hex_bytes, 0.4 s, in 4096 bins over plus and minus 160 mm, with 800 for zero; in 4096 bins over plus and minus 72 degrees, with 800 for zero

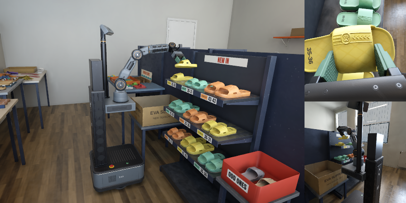R 270 131 1815, 45 62 -64, -80 -3 -60, 69. Base. Camera 1375, 1 27 96, 100 -3 0

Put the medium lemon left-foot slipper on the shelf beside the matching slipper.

69C815A9275B6B794D5DD800800800
